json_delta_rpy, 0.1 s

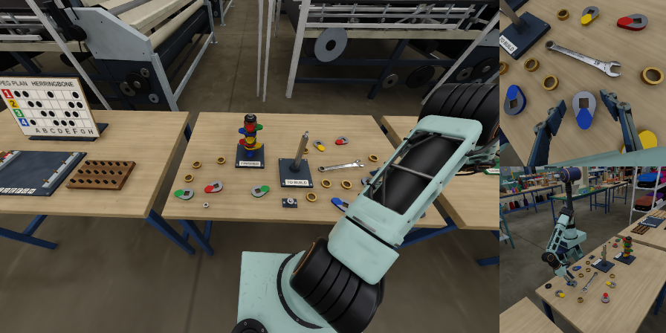R 432 -369 883, 29 41 -86, 81 -59 0, 80. Base. Camera -5 139 1487, 62 3 -78, 5 -100 0

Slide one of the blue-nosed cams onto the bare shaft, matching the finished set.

{"arm": {"position": {"x": -0.1, "y": -0.2, "z": -2.5}}}
